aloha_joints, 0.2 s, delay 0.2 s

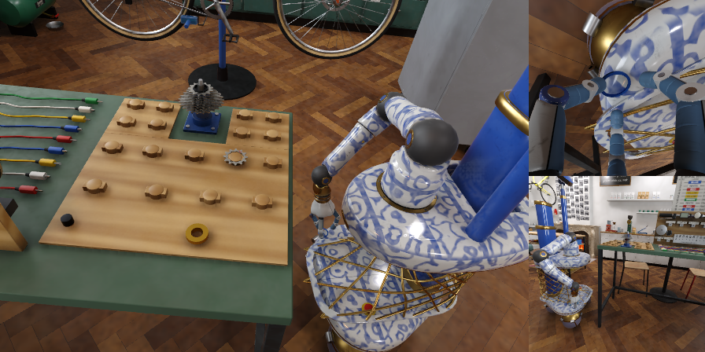R joints 106 105 33 104 71 -49 63, 152 -201 283, -16 22 -96, -56 78 27, 49, tips 0 -23 147, 32 19 146, -32 19 146. Torso joints 329. Base. Camera 579 588 1401, -15 -69 -71, -99 13 8
[1.853, 1.827, 0.583, 1.813, 1.239, -0.858, 1.101, 0.35, 0.000, -0.023, 0.147, 0.032, 0.019, 0.146, -0.032, 0.019, 0.146, 0.329, 0.000, 0.000, 0.000]

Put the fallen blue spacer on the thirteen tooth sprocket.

[1.854, 1.829, 0.580, 1.809, 1.237, -0.855, 1.100, 0.35, 0.000, -0.023, 0.147, 0.032, 0.019, 0.146, -0.032, 0.019, 0.146, 0.329, 0.000, 0.000, 0.000]
